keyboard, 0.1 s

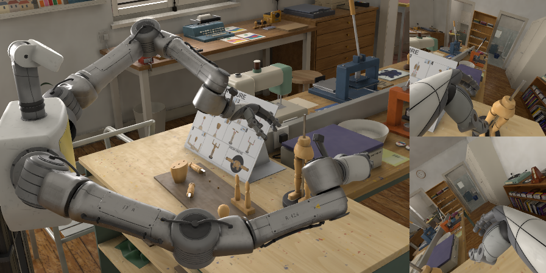R 350 658 1288, 0 39 92, 100 0 0, 39, tips 14 23 134, 26 78 136, 7 78 135, -11 43 71. L 178 689 1585, 67 64 -37, -48 -1 -88, 72, tips 11 -7 134, 25 -99 135, 7 -92 135, -11 -44 71. Base. Camera 939, -2 40 91, 100 5 0

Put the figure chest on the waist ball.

L> a17 f7 w5 q4 x5 thumb 0 -2 0 middle 0 1 0
